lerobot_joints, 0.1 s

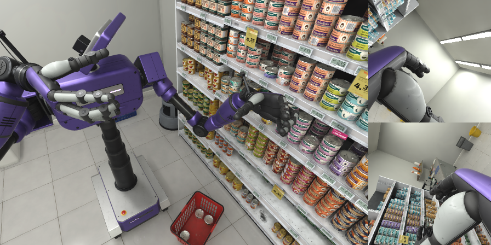R joints 90 28 -34 127 -130 82 -26, 629 -22 1670, 29 95 15, 93 -24 -27, 168, tips 26 -18 216, 37 182 218, 7 183 219, -22 184 213, -49 181 180. L joints 42 24 18 104 76 -55 48, 845 456 1462, 38 -92 12, -85 -40 -35, 158, tips 23 4 218, 37 -180 219, 7 -181 219, -26 -165 217, -53 -160 190. Torso joints 468. Camera 1220 -111 1968, -64 39 -66, 52 85 0
{"right_j1.pos": 90.5, "right_j2.pos": 27.9, "right_j3.pos": -33.5, "right_j4.pos": 127.2, "right_j5.pos": -129.5, "right_j6.pos": 81.5, "right_j7.pos": -26.4, "right_grip.pos": 100, "right_thumb_x.pos": 26.2, "right_thumb_y.pos": -18.5, "right_thumb_z.pos": 216.2, "right_index_x.pos": 36.9, "right_index_y.pos": 182.3, "right_index_z.pos": 218.3, "right_middle_x.pos": 6.9, "right_middle_y.pos": 183.1, "right_middle_z.pos": 219.3, "right_ring_x.pos": -21.9, "right_ring_y.pos": 183.8, "right_ring_z.pos": 212.8, "right_little_x.pos": -49.1, "right_little_y.pos": 180.7, "right_little_z.pos": 180.0, "left_j1.pos": 42.3, "left_j2.pos": 24.5, "left_j3.pos": 18.4, "left_j4.pos": 104.4, "left_j5.pos": 76.0, "left_j6.pos": -54.8, "left_j7.pos": 47.6, "left_grip.pos": 94, "left_thumb_x.pos": 23.2, "left_thumb_y.pos": 3.6, "left_thumb_z.pos": 218.4, "left_index_x.pos": 36.8, "left_index_y.pos": -180.2, "left_index_z.pos": 219.0, "left_middle_x.pos": 7.0, "left_middle_y.pos": -181.2, "left_middle_z.pos": 219.2, "left_ring_x.pos": -25.7, "left_ring_y.pos": -164.6, "left_ring_z.pos": 216.5, "left_little_x.pos": -52.6, "left_little_y.pos": -160.3, "left_little_z.pos": 189.9, "t1.pos": 467.6}

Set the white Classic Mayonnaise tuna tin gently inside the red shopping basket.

{"right_j1.pos": 90.5, "right_j2.pos": 27.9, "right_j3.pos": -33.5, "right_j4.pos": 127.2, "right_j5.pos": -129.6, "right_j6.pos": 81.5, "right_j7.pos": -26.4, "right_grip.pos": 100, "right_thumb_x.pos": 26.1, "right_thumb_y.pos": -18.5, "right_thumb_z.pos": 216.2, "right_index_x.pos": 36.9, "right_index_y.pos": 182.3, "right_index_z.pos": 218.3, "right_middle_x.pos": 6.9, "right_middle_y.pos": 183.1, "right_middle_z.pos": 219.3, "right_ring_x.pos": -22.0, "right_ring_y.pos": 183.8, "right_ring_z.pos": 212.8, "right_little_x.pos": -49.1, "right_little_y.pos": 180.7, "right_little_z.pos": 180.0, "left_j1.pos": 42.3, "left_j2.pos": 24.5, "left_j3.pos": 18.4, "left_j4.pos": 104.4, "left_j5.pos": 76.0, "left_j6.pos": -54.8, "left_j7.pos": 47.6, "left_grip.pos": 84, "left_thumb_x.pos": 25.2, "left_thumb_y.pos": -15.4, "left_thumb_z.pos": 218.4, "left_index_x.pos": 36.9, "left_index_y.pos": -180.4, "left_index_z.pos": 219.3, "left_middle_x.pos": 7.0, "left_middle_y.pos": -180.9, "left_middle_z.pos": 219.2, "left_ring_x.pos": -28.7, "left_ring_y.pos": -145.5, "left_ring_z.pos": 217.5, "left_little_x.pos": -55.6, "left_little_y.pos": -143.3, "left_little_z.pos": 194.9, "t1.pos": 467.6}
